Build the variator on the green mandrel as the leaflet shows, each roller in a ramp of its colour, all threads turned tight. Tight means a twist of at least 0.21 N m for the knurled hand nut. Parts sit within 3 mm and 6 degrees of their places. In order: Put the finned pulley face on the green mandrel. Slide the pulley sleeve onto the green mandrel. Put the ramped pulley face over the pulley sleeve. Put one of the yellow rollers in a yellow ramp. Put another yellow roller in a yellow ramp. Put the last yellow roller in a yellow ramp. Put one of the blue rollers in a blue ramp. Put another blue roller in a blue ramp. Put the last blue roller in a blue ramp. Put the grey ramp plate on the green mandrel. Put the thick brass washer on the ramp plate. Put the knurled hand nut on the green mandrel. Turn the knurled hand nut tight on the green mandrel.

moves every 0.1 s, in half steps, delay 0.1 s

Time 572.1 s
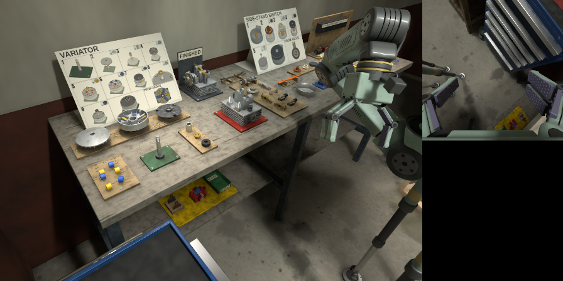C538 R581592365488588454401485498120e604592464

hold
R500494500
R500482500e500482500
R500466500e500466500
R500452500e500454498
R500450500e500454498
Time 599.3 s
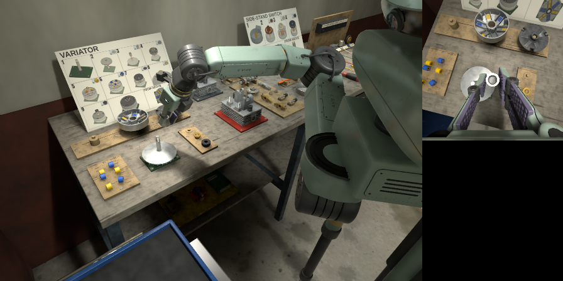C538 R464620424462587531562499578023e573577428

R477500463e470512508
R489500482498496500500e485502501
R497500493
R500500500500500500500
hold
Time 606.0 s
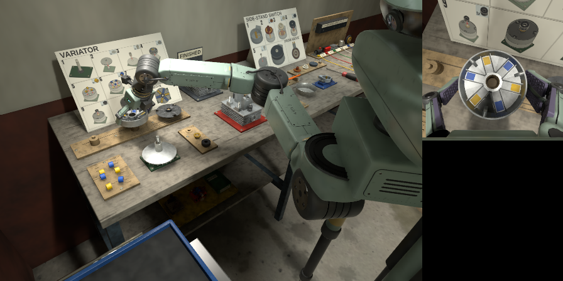C538 R430633456460586532562500579112e545590430

R536420454
R552442435
R560472422
R566492415
R566504413
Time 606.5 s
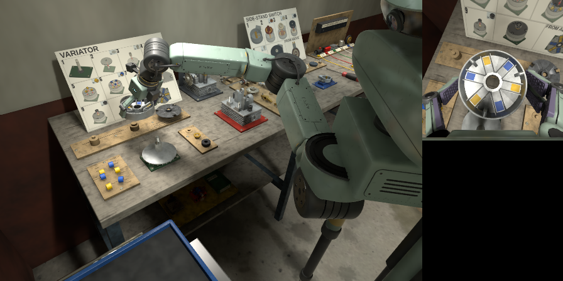C538 R443620439459585532562500578112e557581430

R566504413
R561504420
R553504431
R541504447
R530502463e516500499
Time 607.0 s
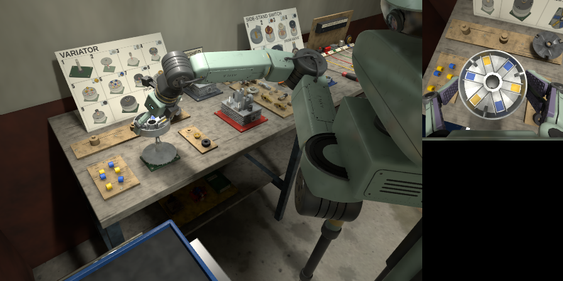C538 R458621420459586532562500579112e568578429

R516500483e506506501
R505500493
hold
hold
R498512500
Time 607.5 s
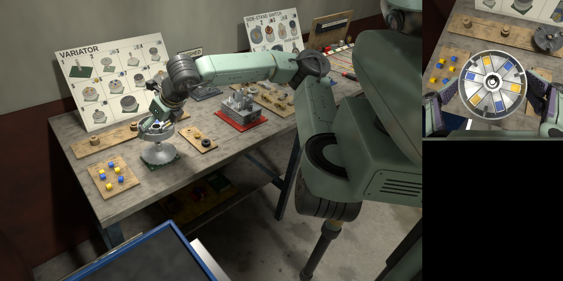C538 R460622418460586532562500579112e569579429

R498528502
R498534500
R500532500
R500526498
R500520498
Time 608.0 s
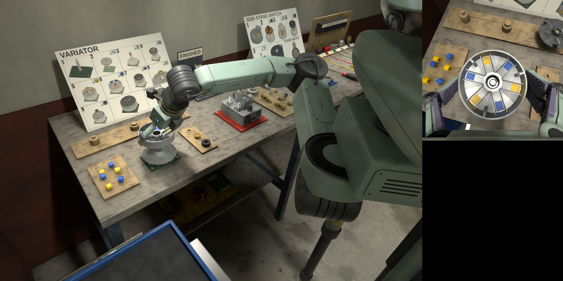C538 R459630418460586532562500579112e569582430

R500516500
R502518500
R500524500
R500526500
R500524498
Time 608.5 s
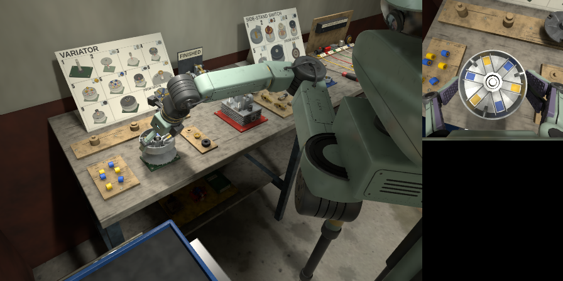C538 R459636418460586532562500579112e569585431

R500520498
R500510500
hold
hold
R500500500500498500510
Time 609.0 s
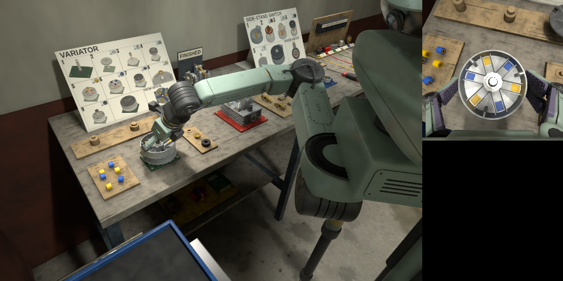C538 R459639418460586532562500579112e568586431

hold
R500500500500500500500
hold
R500496500
R502478500
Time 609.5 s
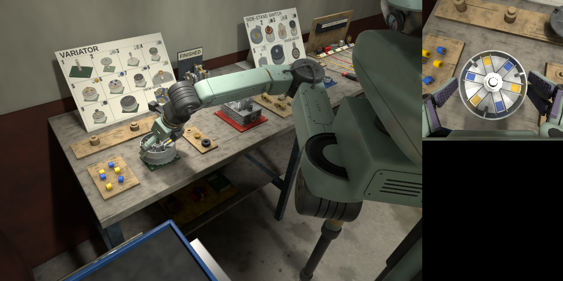C538 R459638418459586531561500579120e568586431

R500456500500502500500
R495434497500506500500
R484424489500512500500
R461432472500518500500
R437452457500520498460e394478489
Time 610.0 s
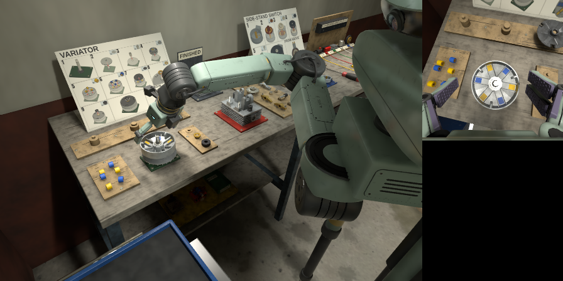C538 R456622415462586534568500574120e562577428

R421476445500518498460e376496487
R418498443498518500460
R420516443500520500460
R427532449500520500460
R444550462500518500460
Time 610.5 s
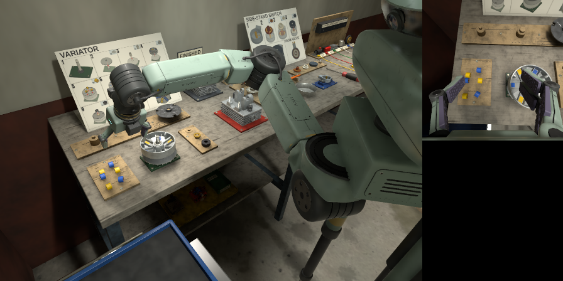C538 R435623401470587540580500560093e531575422

R464562474500514502460
R486554489502510502462
R495538497500506502500
R498520500
R500508500500500500500
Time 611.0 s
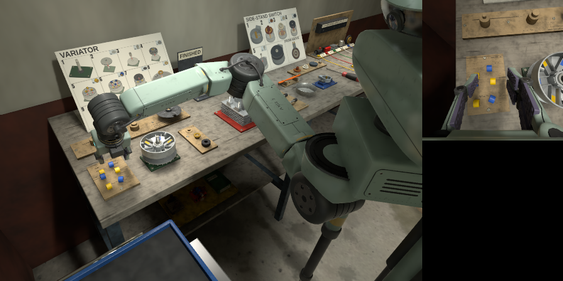C538 R430634398473586542585500553047e523579420

hold
hold
R502516500500498500478
R502530500500496500500
R502536500
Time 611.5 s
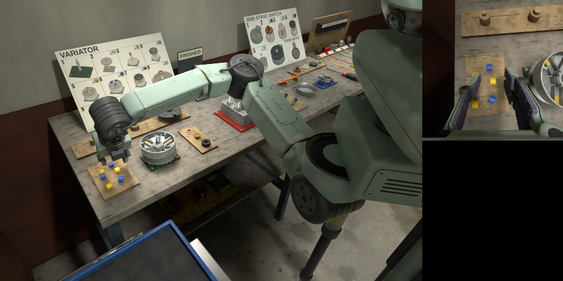C538 R430638398473586542584500554042e523581420

R502530500
R500524500
R500522500
R500514498
R500506500
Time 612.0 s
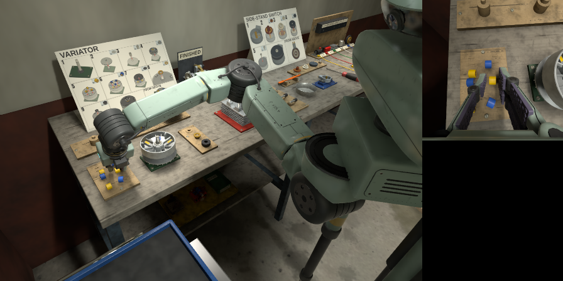C538 R430644398473586542584500555024e522584421

R500500500
R500500500500500500485
hold
R500500500
hold
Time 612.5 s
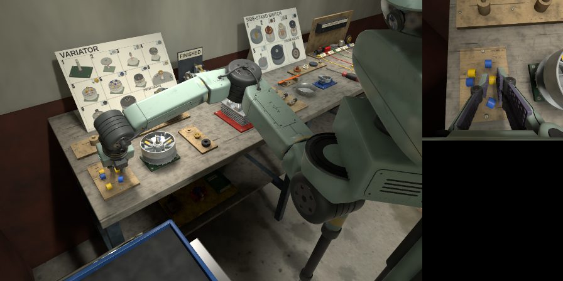C538 R430644397473586542584500555014e522584421

hold
hold
hold
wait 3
R500476500500496500500
R502450500500490500500
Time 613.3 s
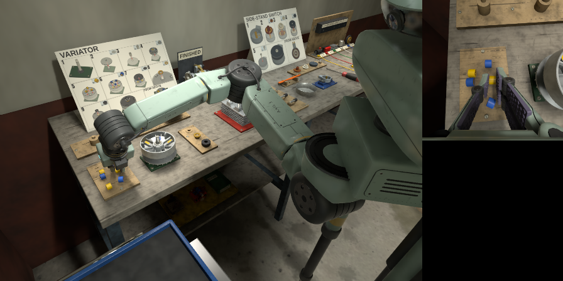C538 R430642398472586542583500556013e523583421

R505426505500478500500
R512416513500468500500
R525422527498464500500
R537440540498462500500
R552466557500462500500
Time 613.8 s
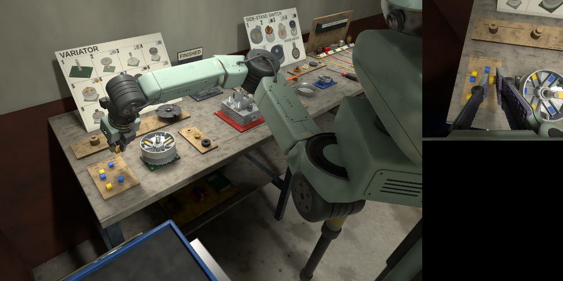C538 R435623403462587532565500576013e538578425

R562484568500462500500
R565498570500466500500
R559504563500472500500
R547506550500478498500
R532504533500486498500
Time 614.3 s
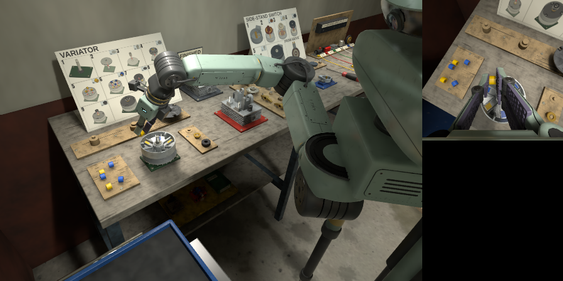C538 R451622419454586520541500591013e564586431

R515502517500492500500
hold
R500500500
hold
R500504500
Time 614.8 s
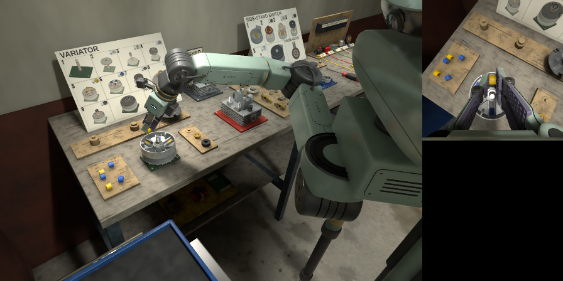C538 R453622421453586519538500593013e567588432

R500518498
R498534498
R498536498
R500532500
R500524500
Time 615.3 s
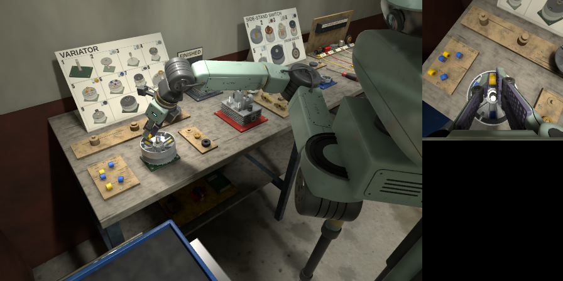C538 R452629421453586519538500592013e567591432

R500522500
hold
R500504500
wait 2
R500500500500500498510
R500500500500500500504
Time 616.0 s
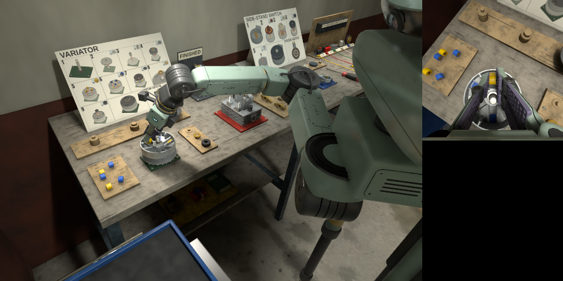C538 R452632421454587519538500592013e567592432

R500500500500500500500
hold
R500486500
R500464500
R491446492500508500500
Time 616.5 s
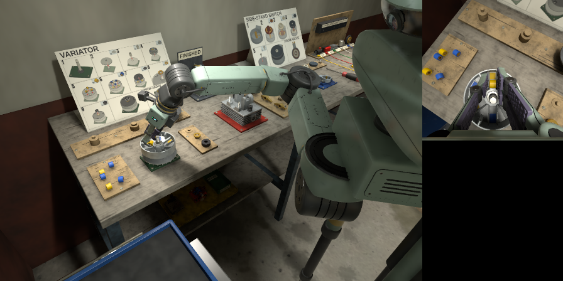C538 R452630421454587519538500592017e567591432

R475438481500520500500
R452450464502530500500
R431476445502534500500
R419496435500532500529e381464472
R414502432500532502500e373474464
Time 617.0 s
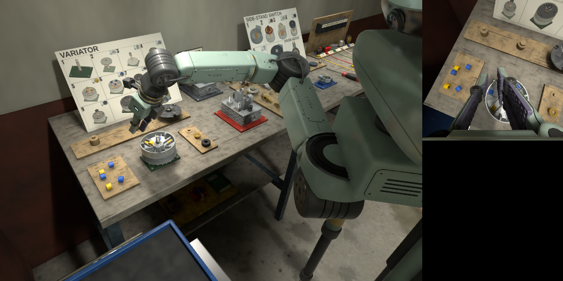C538 R441619412459587529557500582017e546578427

R419510437502534502500e373498460
R428522443502536502500e378518459
R442540452502536500500e398524461
R457556463502532502500
R474560478502526502500
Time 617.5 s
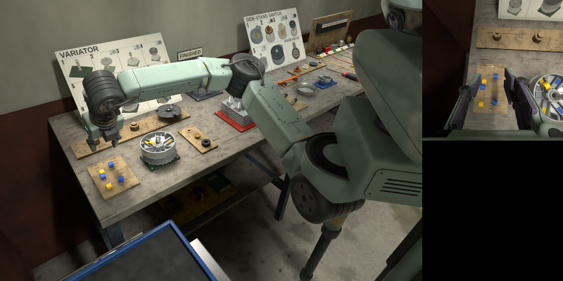C538 R422625397470586541580500560046e517581417

R487552491500518502500
R496532497500510500500
hold
R500502500
hold
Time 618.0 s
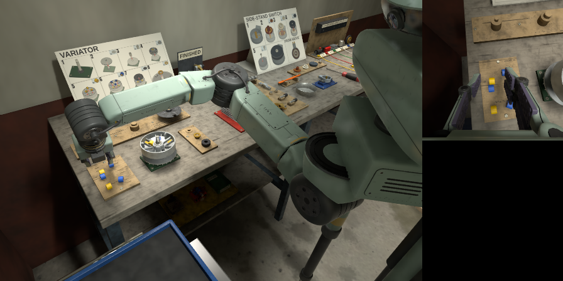C538 R420635395474586545587500550046e512584415

hold
R500516500500498500474
R500530500500496500500
R500534500500496500500
R500530498
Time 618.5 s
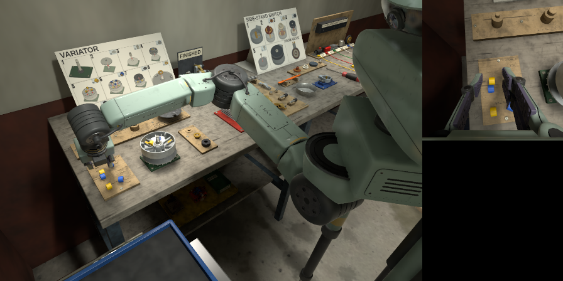C538 R420639395473586544585500552031e513586416

R500526498
R500522500
R500514500
hold
R500500500
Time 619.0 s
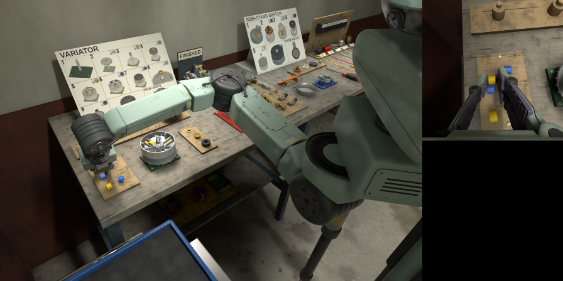C538 R420644395473586544585500552020e512588416

R500500500500500500488
hold
hold
hold
hold
hold
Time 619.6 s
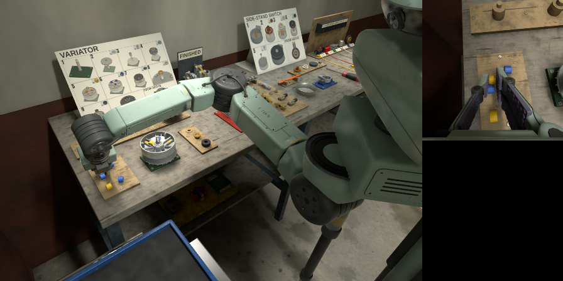C538 R420644395473586544585500552013e512588416

hold
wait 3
R500476500496502499500
R502450500493504496500
R507426504485512491500
R517420506478518487500
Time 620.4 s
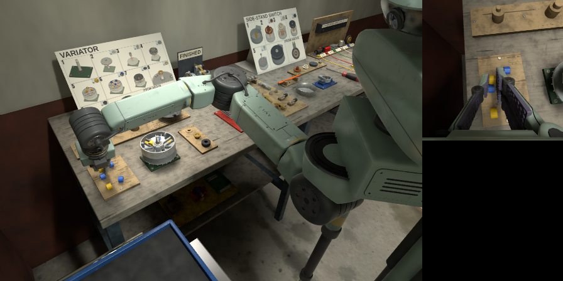C538 R420637395476588541587500550013e512584415

R533428511472520486500
R549440518470522486500
R570462526470522486500
R584482531470522488500
R594498537469520490500e583498541
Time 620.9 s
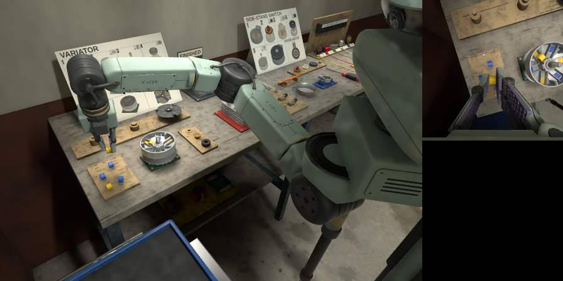C538 R433622399492598521594500533013e521582420

R602504541469520490500e596500542
R596506538471520492500e590514539
R584506531473518493500e584508529
R564506525481512494500e571488514
R545504517487510495500
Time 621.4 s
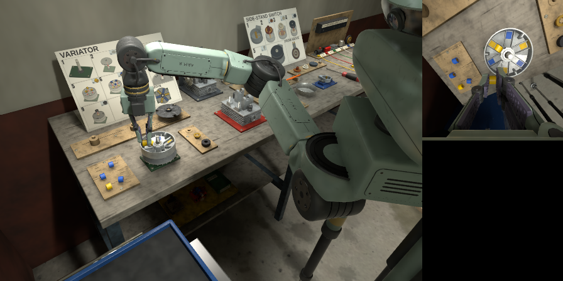C538 R456622408500600496599501516013e544582428

R523502509
R507502504
hold
hold
R500518500
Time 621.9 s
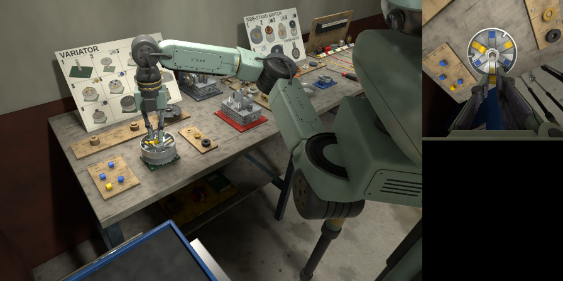C538 R461623410501600491599500513013e547582429

R500534500500498500500
R498534500
R498526498
R500522498
R502520500
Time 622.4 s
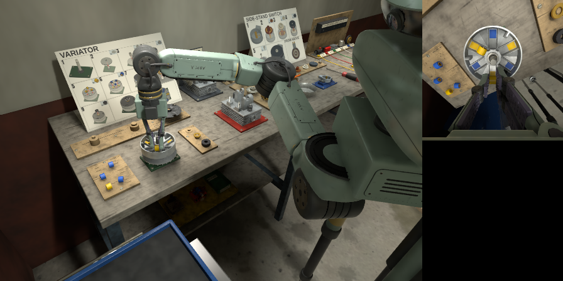C538 R461630410502600491599500514013e547585430

R500512502
hold
hold
hold
R500500500500500500510
R500500500500500500504
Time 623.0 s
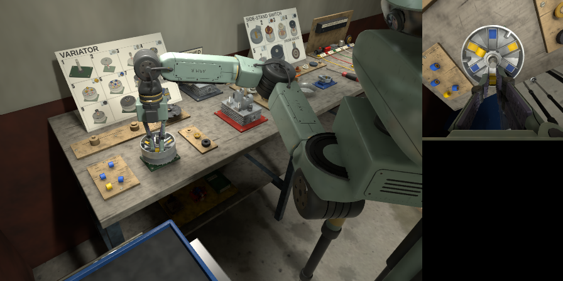C538 R460632410502600491599500514013e547586430

hold
hold
R500488500
R500466500
R495448495506496501500
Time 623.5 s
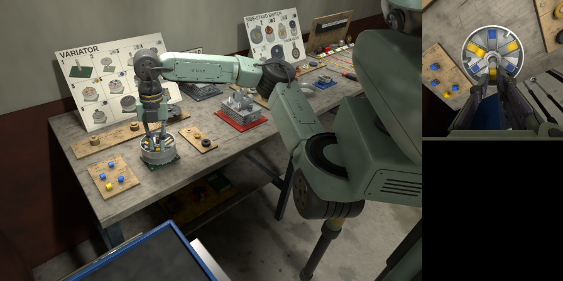C538 R461630410502600491599500514017e547584430

R485444485514488503500
R466456467522480504500
R445478448527476507500
R431494435527476507529
R424500430527476509500
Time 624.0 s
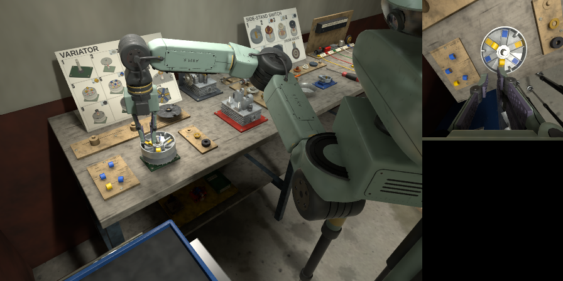C538 R452620402498600508596500528017e536575423

R429502435526476511500
R435508438526476511500
R442518443524476513500e445496471
R449530451524476515500e450524484
R460542465522478515500e464538497
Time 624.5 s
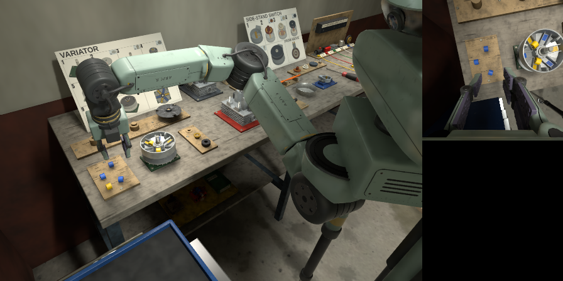C538 R434622385484594529587500549046e519573415

R472550476520482514500e476532499
R483550484516484511500
R491542492511488508500
R498528500505492505500
hold
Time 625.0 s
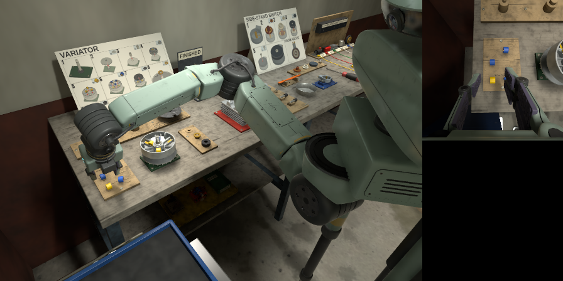C538 R429634380470587539579500561046e516578415

R502502500
hold
R500500500
R500508502500502500478
R500524500
